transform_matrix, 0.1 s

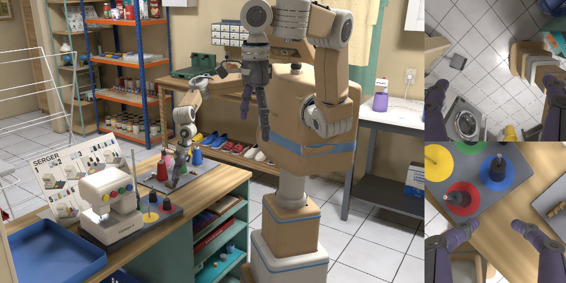R 434 -261 120, 28 -4 -96, -10 -100 1, 43, tips 0 -30 146, 0 30 147. L 328 462 614, 0 0 -100, 0 -100 0, 126, tips 0 75 146, 0 -74 147. Base. Camera 609 1259 906, -21 -91 -37, -97 23 -2
right matrix: 0.954 -0.099 0.282 0.434 -0.093 -0.995 -0.035 -0.261 0.284 0.007 -0.959 0.120; gripper: 0.043; thumb: 0.000 -0.030 0.146; index: 0.000 0.030 0.147
left matrix: 1.000 0.000 -0.003 0.328 0.000 -1.000 -0.003 0.462 -0.003 0.003 -1.000 0.614; gripper: 0.126; thumb: 0.000 0.075 0.146; index: 0.000 -0.074 0.147
base: 0.000 0.000 0.000

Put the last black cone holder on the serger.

right matrix: 0.928 -0.254 0.271 0.412 -0.239 -0.967 -0.087 -0.302 0.284 0.016 -0.959 0.128; gripper: 0.044
left matrix: 1.000 0.000 -0.002 0.328 0.000 -1.000 -0.001 0.462 -0.002 0.001 -1.000 0.614
